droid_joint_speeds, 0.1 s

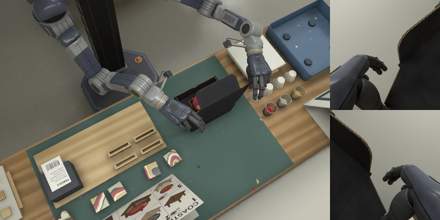R joints -16 48 -7 83 6 -52 0, 674 46 201, 61 27 -75, 68 32 66, 78, tips 6 -1 123, 23 92 126, 6 92 125, -9 40 66, -21 39 59. L joints 57 63 -50 76 87 -45 -34, 674 319 204, 61 -28 -74, -67 32 -67, 80, tips 5 3 123, 23 -92 125, 6 -92 125, -10 -40 66, -21 -39 59. Torso joints 468. Base. Camera 888 -237 1211, -29 21 -93, 51 86 3

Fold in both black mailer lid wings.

[-0.02, 0.02, -0.07, 0.05, 0.19, -0.06, -0.13, 0.21, 0.015, 0.011, 0.007, 0.000, 0.000, 0.000, 0.000, 0.000, 0.000, 0.000, 0.000, 0.000, 0.000, 0.000, 0.000, 0.04, -0.04, 0.00, 0.09, 0.32, -0.16, -0.20, 0.22, 0.010, -0.004, 0.003, 0.000, 0.000, 0.000, 0.000, 0.000, 0.000, 0.000, 0.000, 0.000, 0.000, 0.000, 0.000, 0.005, 0.000, 0.000, 0.00]
